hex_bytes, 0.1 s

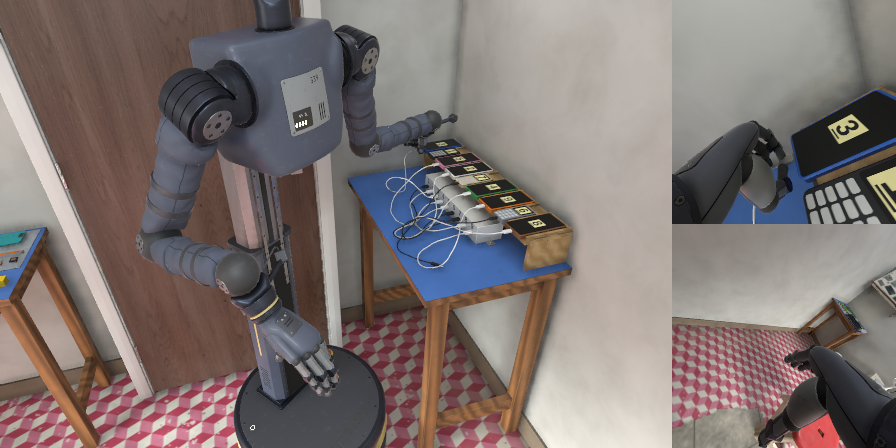R -90 661 548, 0 100 0, 88 0 -48, 96, tips 15 -12 123, 21 106 124, 4 106 125, -13 107 122, -28 104 102. L 276 726 1617, 2 98 19, 35 17 -92, 0, tips 16 -38 105, 18 -58 108, 7 -45 63, -10 -43 56, -22 -42 51. Base. Camera 830, -3 54 84, 100 5 0

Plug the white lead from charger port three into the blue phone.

80080080080080080000080080080080080080080080080080080080080080080081880A8058047F17B1FFF80080080080180D7FA800800800800800800800800800800800800
